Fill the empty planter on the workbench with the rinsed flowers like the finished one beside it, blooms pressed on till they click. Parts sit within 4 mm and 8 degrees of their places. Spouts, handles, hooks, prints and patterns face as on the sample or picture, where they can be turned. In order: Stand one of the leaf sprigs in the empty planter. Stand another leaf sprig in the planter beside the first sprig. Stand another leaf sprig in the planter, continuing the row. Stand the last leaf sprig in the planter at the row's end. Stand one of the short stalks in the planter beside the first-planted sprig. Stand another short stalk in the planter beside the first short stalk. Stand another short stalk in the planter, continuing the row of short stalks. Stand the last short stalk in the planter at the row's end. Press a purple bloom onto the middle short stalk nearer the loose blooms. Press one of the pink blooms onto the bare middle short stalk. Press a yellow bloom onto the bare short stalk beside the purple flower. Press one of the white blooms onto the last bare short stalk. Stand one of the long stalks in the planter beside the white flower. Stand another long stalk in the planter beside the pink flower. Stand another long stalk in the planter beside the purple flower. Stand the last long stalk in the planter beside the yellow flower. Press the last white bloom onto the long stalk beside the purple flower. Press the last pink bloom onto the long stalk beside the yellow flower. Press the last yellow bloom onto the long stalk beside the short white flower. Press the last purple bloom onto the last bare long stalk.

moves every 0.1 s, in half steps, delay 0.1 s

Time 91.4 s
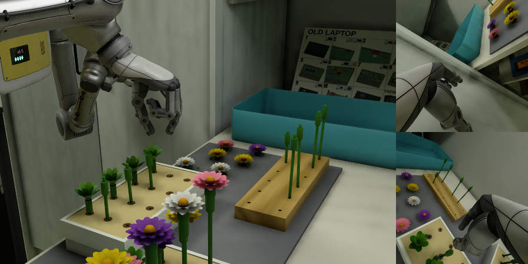C520 R485566448503600501600497494009t516533634i517569636m507547580r489544571e401517383 L470595568518592534402521495104t509510633i525388635m506387635r489387631e398614597

R589496559500512500500
R588500561498512499500
R588504561498512499500
R590508560498512499500
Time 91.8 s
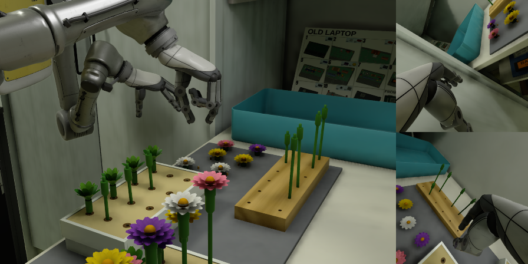C520 R504565460502600501599499485009t516533634i517569636m507547580r489544571e424523394 L470595568518592534402521495104t509510633i525388635m506387635r489387631e398614597

R591510558500512500500
R590512557500512500500
R587516558499512497500
R587518558499512497500
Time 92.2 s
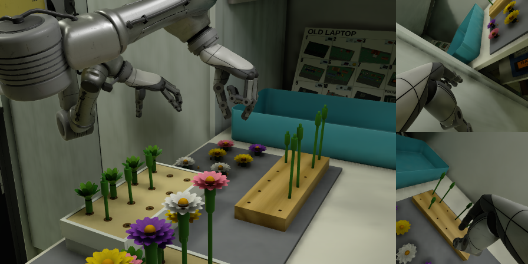C520 R525568473500600500597500476009t516533634i517569636m507547580r489544571e446526414 L470596569518592534402521495104t509510633i525388635m506387635r489387631e398614597

R588522556499512497500
R587524554498512499500
R576528548498510499500
R564528541501510498500e539516580
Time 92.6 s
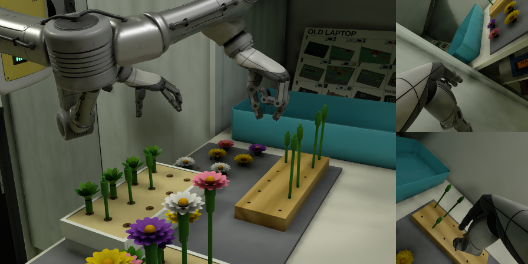C520 R541572483499600500595501468009t516533634i517569636m507547580r489544571e456527428 L470596569518592534402521495104t509510633i525388635m506387635r489387631e398614597

R546526529
R529524518500504496500
R514518508
R504510505
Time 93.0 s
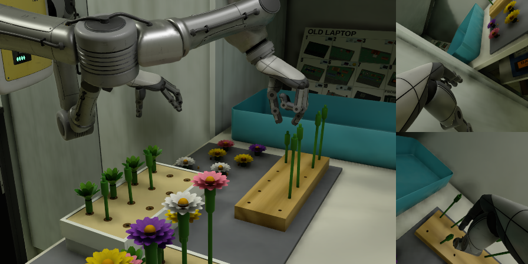C520 R551577490499600500593501464009t516533634i517569636m507547580r489544571e462529440 L470596569518592534402521495104t509510633i525388635m506387635r489387631e397614597

R500504500
R498500499500500500500
hold
hold
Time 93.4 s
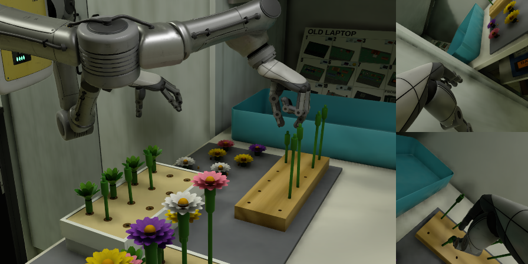C520 R552579490500600500593500464009t516533634i517569636m507547580r489544571e462530441 L470596569518592534402521495104t509510633i525388635m506387635r489387631e397614597

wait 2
R496498498
R497500496
hold
R498498499
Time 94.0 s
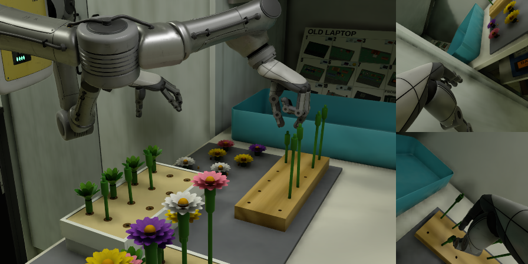C520 R552579490500600500593500464009t516533634i517569636m507547580r489544571e462530441 L470596569518592534402521495104t509510633i525388635m506387635r489387631e397614597

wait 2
R497510501
R496522503
R496532503
R497530501
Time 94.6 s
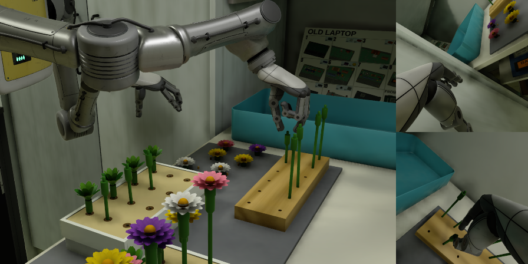C520 R552582490500600500593500463009t516533634i517569636m507547580r489544571e462531441 L470596569518592534402521495104t509510633i525388635m506387635r489387631e397614597

R497526501
R497518501
R497508501
hold
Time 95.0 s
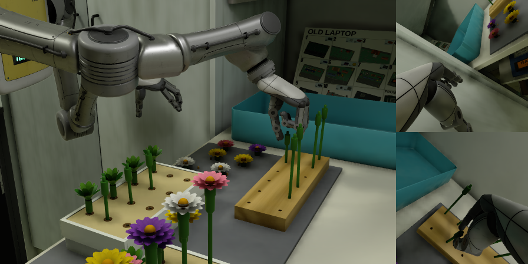C520 R552587490500600500593500463009t516533634i517569636m507547580r489544571e462533442 L470596569518592534402521495104t509510633i525388635m506387635r489387631e397614597

hold
Rt500503500i500496500
Rt501505500i501494500
R497498501t501505500i501494500
Rt501505500i501494500
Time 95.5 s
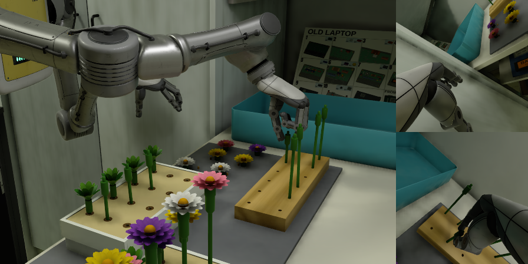C520 R552588490500600500593500464003t516536634i517564636m507547580r489544571e462534442 L470596569518592534402521495104t509510633i525388635m506387635r489387631e397614597

Rt500501499i500498499
Rt500505498i500494498m500500498r500500498
Rt501506498i501494498m500500496r500500497
Rr500500497
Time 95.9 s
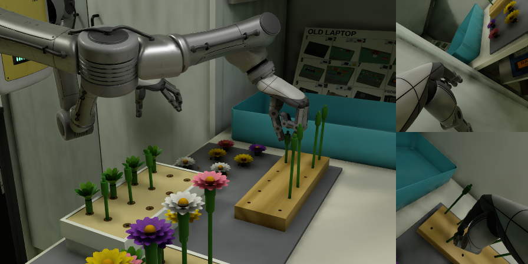C520 R552588490500600500593500464002t516537634i517562636m507547579r490544570e462534441 L470596569518592534402521495104t509510633i525388635m506387635r489387631e397614597

Rm500500497r500500497
Rm500500497r500500497
Rt500506499m500500497r500500497
R497490501
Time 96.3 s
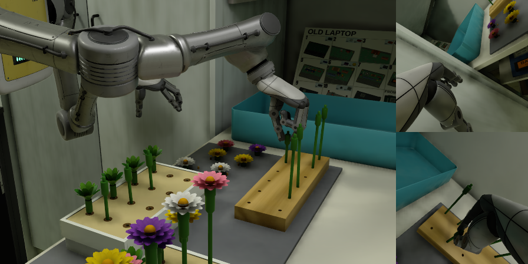C520 R552588490500600500593500464001t516537634i518562636m507547575r490544566e462534441 L470596569518592534402521495104t509510633i525388635m506387635r489387631e397614597

R497476501t500506498m500500498r500501498
R497458501
R497444501
R489436494e500478491
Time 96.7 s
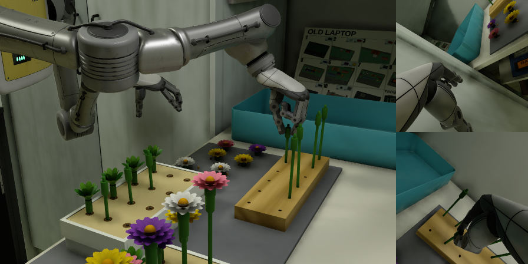C520 R552580490500600500593500464001t516538634i518563636m507547572r490545564e462530441 L470596569518592534402521495104t509510633i525388635m506387635r489387631e397614597

R470434484500496500500
R446440473500490500500
R426450465500486500500
R412460457501484503500
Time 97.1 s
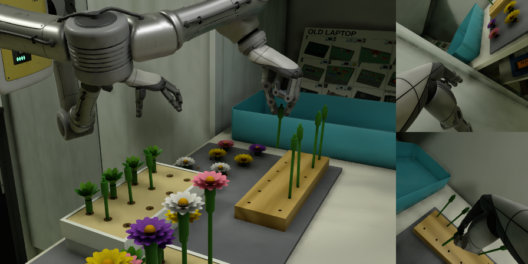C520 R545569486501600500595499468001t516538634i518563636m507547572r490545564e460526434 L470596569518592534402521495104t509510633i525388635m506387635r489387631e397614597

R407468454501484503500
R407474454499484502500
R407480454499484502500e439498424
R406482456501482503500e432502425
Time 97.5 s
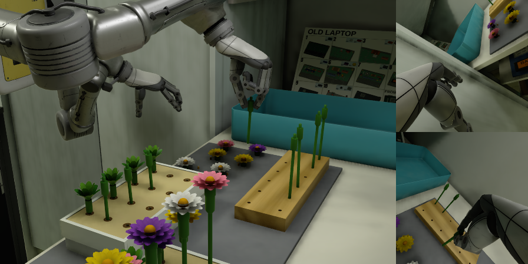C520 R526563477501600500598499479001t516538634i518563636m507547572r490545564e449524416 L470596569518592534402521495104t509510633i525388635m506387635r489387631e397614597

R404484455501482503500
R402488454501482503500
R402492454501482503500
R407496457501484503500
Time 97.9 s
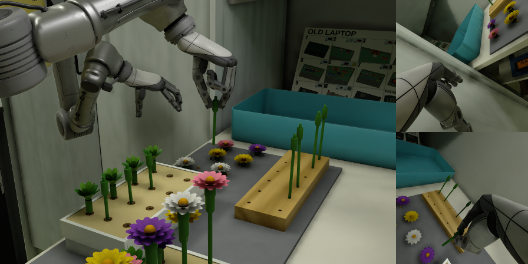C520 R507561468501600500600499491001t516538634i518563636m507547572r490545564e434523401 L470596569518592534402521495104t509510633i525388635m506387635r489387631e397614597

R414500461499486502500
R428504466499486502500
R442510473501488503500
R458514482501492503500
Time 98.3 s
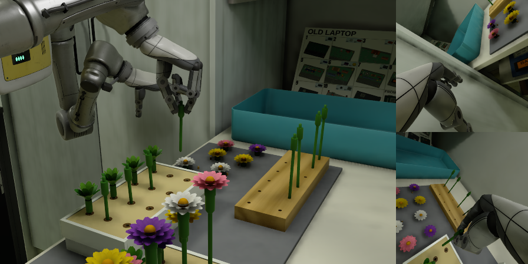C520 R491561459501600500600499501001t516538634i518563636m507547572r490545564e416520389 L470596568518592534402521495104t509510633i525388635m506387635r489387631e397614597

R473514490
R486512497
R495508502
hold
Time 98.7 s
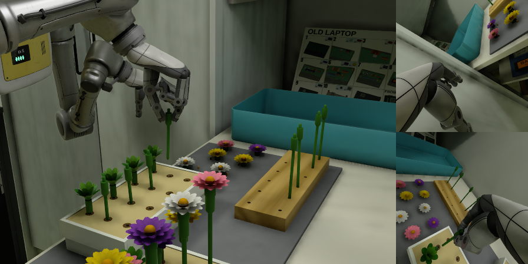C520 R486564457500600500600500504001t516538634i518563636m507547572r490545564e409520386 L470596568518592534402521495104t509510633i525388635m506387635r489387631e398614597

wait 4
R498498504
hold
R500498504
hold
R498498504
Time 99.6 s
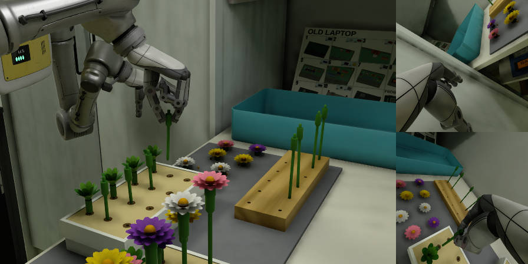C520 R486564457500600500600500504001t516538634i518563636m507547572r490545564e409520386 L470596568518592534402521495104t509510633i525388635m506387635r489387631e398614597

R498500504
R501512503
R504526502
R504534502
R501532503
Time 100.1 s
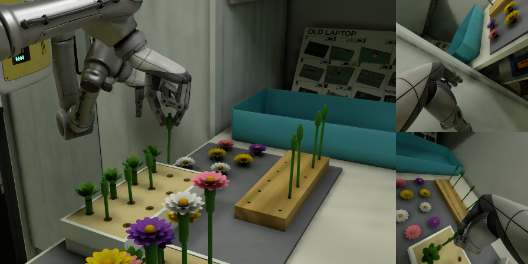C520 R487567457500600500600500504001t516538634i518563636m507547572r490545564e410521386 L470596568518592534402521495104t509510633i525388635m506387635r489387631e398614597

R498522504
R498512504
R498506504
R499506502
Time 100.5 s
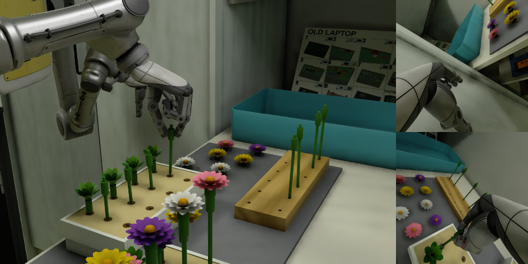C520 R487572458500600500600500504001t516538634i518563636m507547572r490545564e409524387 L470596568518592534402521495104t509510633i525388635m506387635r489387631e398614597

R499506502
R499506502
hold
hold
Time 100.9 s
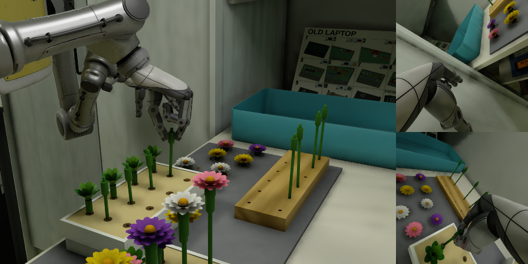C520 R487574457500600500600500504001t516538634i518563636m507547572r490545564e409525387 L470596568518592534402521495104t509510633i525388635m506387635r489387631e398614597

hold
R493508501501500494500
R488518501503500490500
R488522501
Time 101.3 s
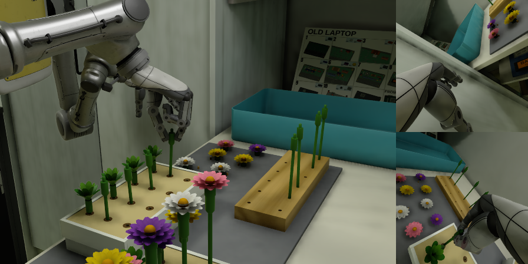C520 R487575457501600500600499504001t516538634i518563636m507547572r490545564e408525386 L470596569518592534402521495104t509510633i525388635m506387635r489387631e398614597

R495520502t501504499i501493498
R499516502
Rt500503499i500495498
R499500502t500502500i500499500
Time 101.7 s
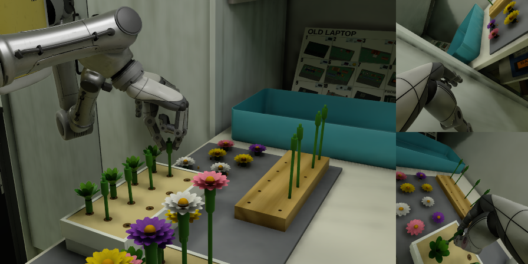C520 R486580457504600501600496504001t516537634i518562636m507547572r490545564e406528386 L470596568518592534402521495104t509510633i525388635m506387635r489387631e398614597

Rt500501500i500501500
Rt500500499i500501500
Rt500499500i500501500
Rt500499500i500501500
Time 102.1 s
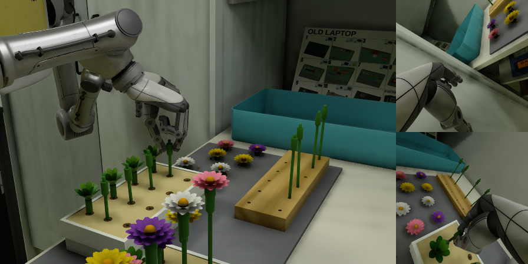C520 R486580457504600501600496504003t516537634i517564636m507547572r490545564e406528386 L470595568518592534402521495104t509510633i525388635m506387635r489387631e398614597

Rt500497500i500504500
Rt500497500
Ri499504500m500500502r500499503
Rt500499500r500499505
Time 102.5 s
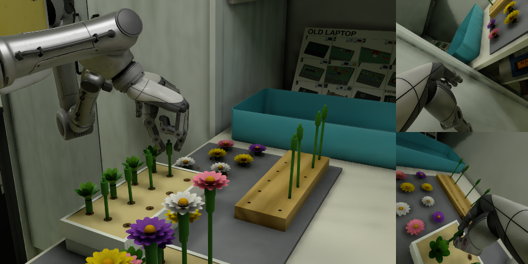C520 R486580457504600501600496504007t516534634i517567636m507547572r490545564e406528386 L470596568518592534402521495104t509510633i525388635m506387635r489387631e398614597

Rm500500502r500499505
Rm499500502r500500504
Rm499500502
Rm500500502r500500502
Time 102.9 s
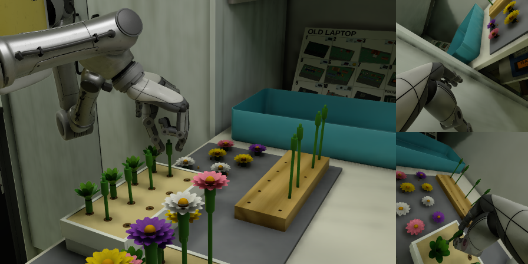C520 R486580457504600501600496504009t516533634i517569636m507547575r490543569e406528386 L470596568518592534402521495104t509510633i525388635m506387635r489387631e398614597

Rm500500502
Rm500500502
Rm500500502
R498496504m500500502
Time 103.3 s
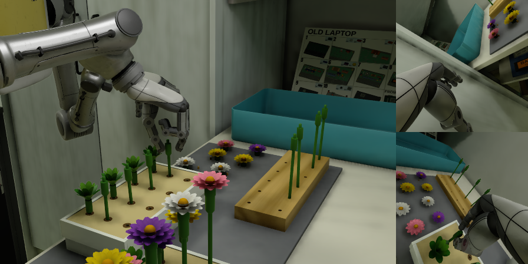C520 R486580457504600501600496504009t516533634i517569636m507547577r490543571e406528386 L470596568518592534402521495104t509510633i525388635m506387635r489387631e398614597

R498480504m500500502
R500462504m500500502
R505446507
R515440515
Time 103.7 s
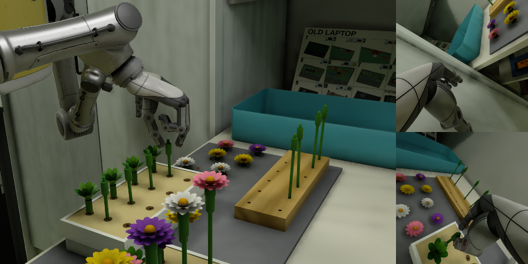C520 R486575457504600501600496504009t516533634i517569636m507547580r490543571e407525386 L470596568518592534402521495104t509510633i525388635m506387635r489387631e398614597

R532454529
R544472537
R541490533
R528498524
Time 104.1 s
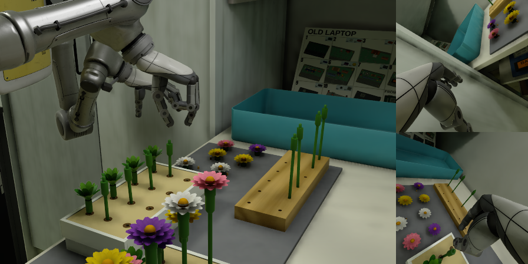C520 R492567462504600502600496504009t516533634i517569636m507547580r490543571e415524389 L470596569518592534402521495104t509510633i525388635m506387635r489387631e398614597

R511502513
hold
hold
hold
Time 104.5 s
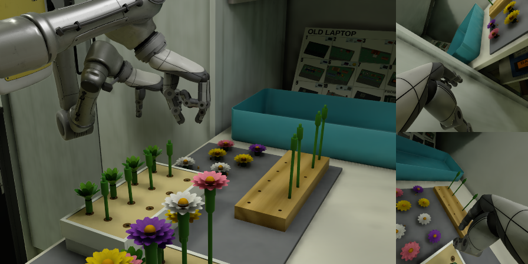C520 R496567465504600501600496504009t516533634i517569636m507547580r490543571e419525391 L470596568518592534402521495104t509510633i525388635m506387635r489387631e398614597

hold
Rt499495501i500506501m499500504
Rt497482503i501519502m499504522
Rt495469502i504530502m497528546
Rt495467499i506530499m499554548
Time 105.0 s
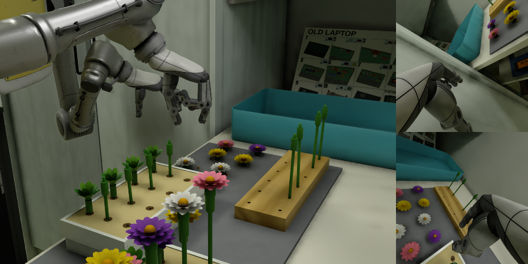C520 R496567465504600501600496504027t514522636i517582638m506548595r490543571e419525391 L470596568518592534402521495104t509510633i525388635m506387635r489387631e398614597

Rt496474496i506524496m500552530
Ri505514497m503539509
Rm502519500
hold
